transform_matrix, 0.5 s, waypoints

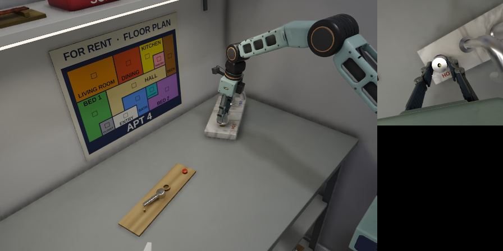R 704 -85 91, 21 5 -98, 27 -96 1, 40. Base. Camera 47 714 757, 61 -55 -57, -70 -71 -6
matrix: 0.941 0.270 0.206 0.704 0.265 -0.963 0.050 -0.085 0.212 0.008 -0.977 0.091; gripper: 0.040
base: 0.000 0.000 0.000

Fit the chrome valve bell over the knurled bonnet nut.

matrix: 0.943 0.271 0.195 0.706 0.266 -0.963 0.052 -0.081 0.201 0.003 -0.980 0.089; gripper: 0.032
